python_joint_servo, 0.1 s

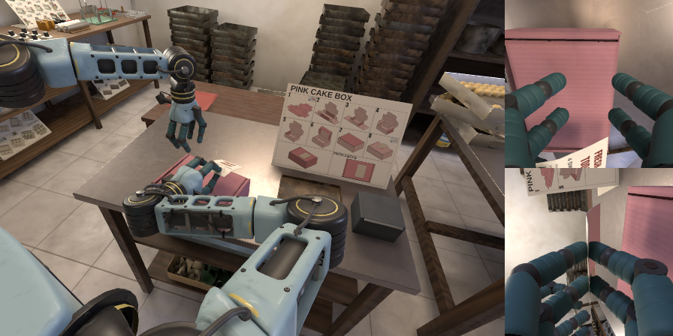R joints 77 24 -104 123 -2 -107 -76, 502 -54 1017, 96 -13 -25, -25 3 -97, 0, tips 19 -6 130, 19 5 130, -19 5 131, -19 -5 131. L joints 107 6 -114 53 -63 83 33, 584 60 1021, 0 0 -100, 99 -14 0, 39, tips 19 27 132, 19 -27 131, -19 -27 131, -19 27 131. Torso joints 709. Base. Camera 76 -277 1447, 73 19 -66, 32 -94 8
right.servo_j([1.344, 0.417, -1.812, 2.144, -0.042, -1.860, -1.323])
right.gripper.move(0.000)
right.move_thumb(0.019, -0.006, 0.130)
right.move_index(0.019, 0.005, 0.130)
right.move_middle(-0.019, 0.005, 0.131)
right.move_ring(-0.019, -0.005, 0.131)
left.servo_j([1.867, 0.113, -1.997, 0.927, -1.098, 1.449, 0.581])
left.gripper.move(0.039)
left.move_thumb(0.019, 0.027, 0.132)
left.move_index(0.019, -0.027, 0.131)
left.move_middle(-0.019, -0.027, 0.131)
left.move_ring(-0.019, 0.027, 0.131)
torso.move(0.709)
base.move(0.000, 0.000, 0.000)

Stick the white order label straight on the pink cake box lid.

right.servo_j([1.283, 0.272, -1.854, 2.002, -0.105, -1.893, -1.279])
right.move_thumb(0.019, 0.004, 0.125)
right.move_index(0.019, -0.013, 0.120)
right.move_middle(-0.019, -0.017, 0.117)
right.move_ring(-0.019, 0.020, 0.115)
left.servo_j([1.867, 0.112, -1.997, 0.926, -1.098, 1.449, 0.581])
left.move_index(0.019, -0.026, 0.131)
left.move_ring(-0.019, 0.026, 0.131)
